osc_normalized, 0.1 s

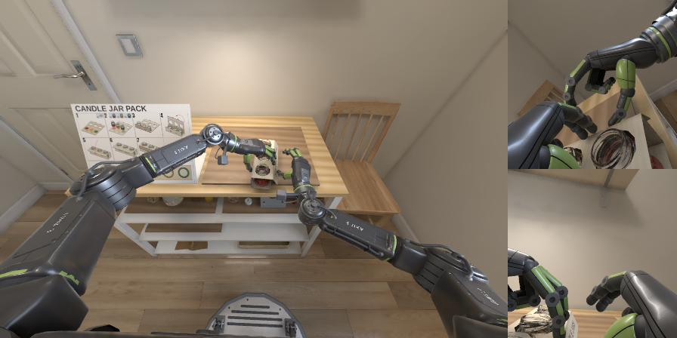R 573 -92 91, 78 42 -47, 62 -33 71, 63, tips 15 7 124, 24 85 125, 6 85 125, -10 40 66, -21 39 60. L 570 -13 76, 8 -34 -94, -20 92 -35, 76, tips 14 0 124, 23 -90 126, 6 -91 125, -10 -40 66, -21 -39 59. Base. Head 2 46. Camera 103 2 532, 70 2 -72, 4 -100 0

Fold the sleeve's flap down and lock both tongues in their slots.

[0.000, 0.000, 0.000, 0.000, 0.000, 0.000, -0.43, 0.000, 0.000, 0.000, 0.000, 0.000, 0.000, 0.000, 0.000, 0.000, 0.000, 0.000, 0.000, 0.000, 0.000, 0.000, 0.000, 0.000, 0.000, 0.000, 0.000, 0.000, -0.26, 0.001, -0.007, 0.002, 0.000, 0.000, 0.000, 0.000, 0.000, 0.000, 0.000, 0.000, 0.000, 0.000, 0.000, 0.000, 0.000, 0.000, 0.000, 0.000, 0.000]
